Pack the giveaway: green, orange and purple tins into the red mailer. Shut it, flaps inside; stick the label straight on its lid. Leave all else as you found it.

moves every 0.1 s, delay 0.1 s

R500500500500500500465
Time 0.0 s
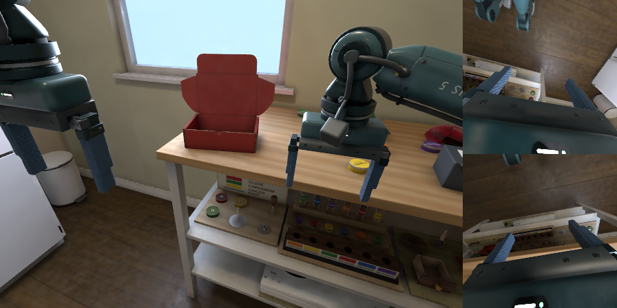C530 R544563329500600500405500532110e597527280 L450545311500600500405500532110e387504272 E519530

R505500500
R513500501501501499500e508491492
R526500501503503498500e516488486
R540499502504504498500
R549499503505504498500
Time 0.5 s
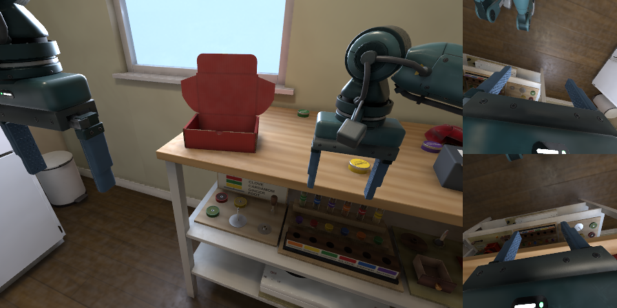C530 R552563330502600503406501535077e601525277 L450545311500600499405500532110e387505272 E519530

R554499503505505497500
R553499503505505497500
R554499503505505496500
R555499503505505496500
R554499503506506497500
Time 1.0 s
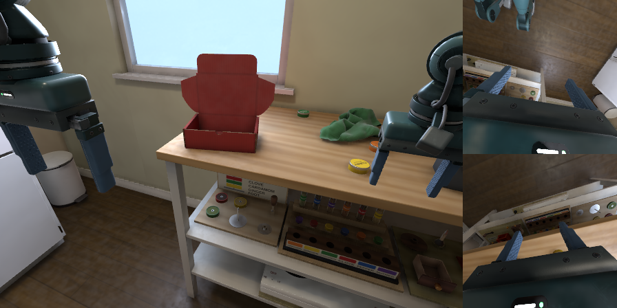C530 R581563331508599512410502543075e615526265 L450545311500600499405500532110e387504272 E519530

R554499503506506497500
R555499503505505496500
R553499503505505496500
R553499503505505497500
R555499502505505497500e510501482
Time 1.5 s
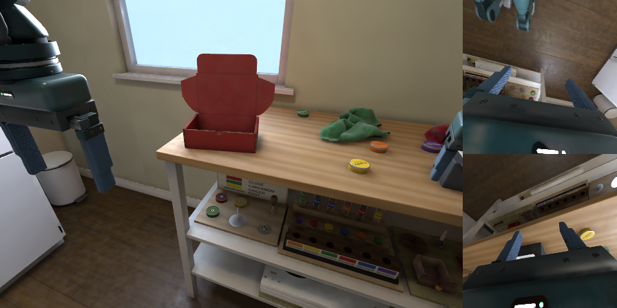C530 R610562333516597521415503552075e624529254 L450545311500600499405500532110e387504272 E519530

R555499503506505497500
R554498503506506496500
R553499503505506496500
R554499503505505496500
R554498502506505497500
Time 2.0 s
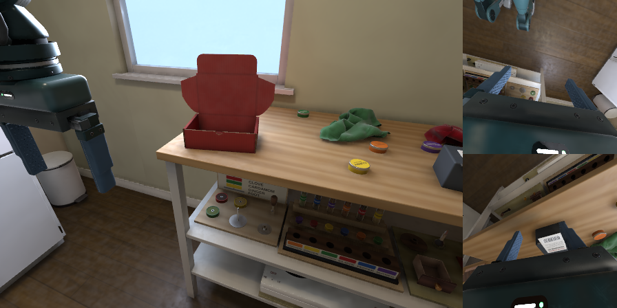C530 R640562334524593528420502561075e628530247 L450545311500600500405500532110e387505272 E519530

R553498502506505497500
R551499503505505497500
R542499503504504497500
R528499502503503498500
R515499501502501498500
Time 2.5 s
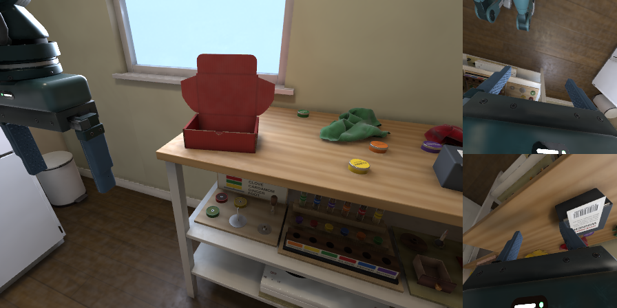C530 R667561335531589534426500567075e628532247 L450545311500600500405500532110e387505272 E519530

R505500501501500499500
hold
R499500500
hold
B503500504
